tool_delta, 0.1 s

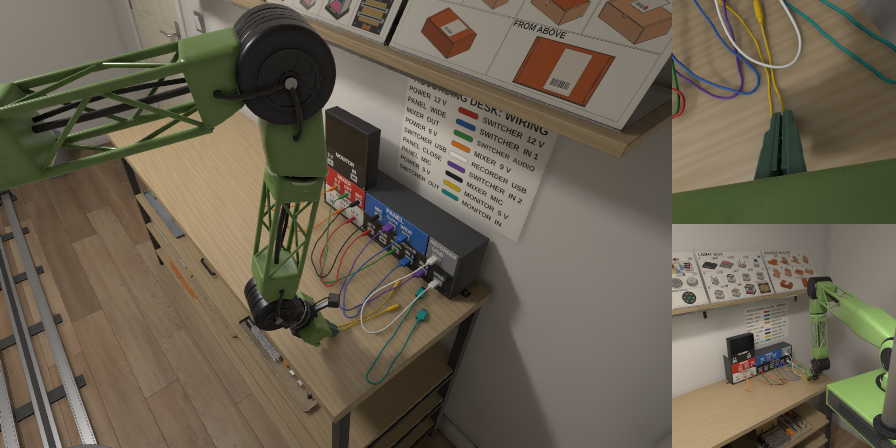R 7 847 602, 55 79 26, 43 0 -90, 1. Base. Camera 1676, 1 65 76, 100 -1 0

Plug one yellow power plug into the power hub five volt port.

R498496499499500501499 B500500500
